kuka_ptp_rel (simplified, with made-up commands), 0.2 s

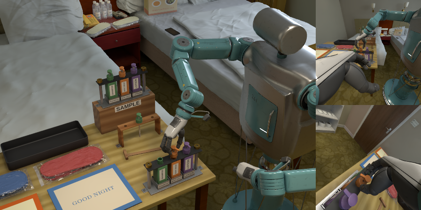R joints 106 18 -108 99 57 -61 79, 544 -5 171, 2 0 -100, 96 27 2, 33, tips 15 23 124, 24 72 125, 6 72 125. L joints 80 71 -69 87 136 -89 -31, 400 320 252, -56 -32 -77, -50 86 0, 58, tips 15 -10 124, 24 -83 125, 7 -83 125. Torso joints 286. Base. Camera 1083 1096 1220, -33 -76 -56, -92 40 -1

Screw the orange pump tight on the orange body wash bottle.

R: PTP_REL {A1 0.21, A2 -2.20, A3 1.07, A4 -2.97, A5 2.54, A6 -0.27, A7 -2.24}
R: GRIP(41.9)
R: SET_index({index_x 0.0, index_y -1.1, index_z 0.0})
L: PTP_REL {A1 -0.02, A2 0.04, A3 0.00, A4 -0.02, A5 0.03, A6 -0.03, A7 -0.06}
L: GRIP(58.4)
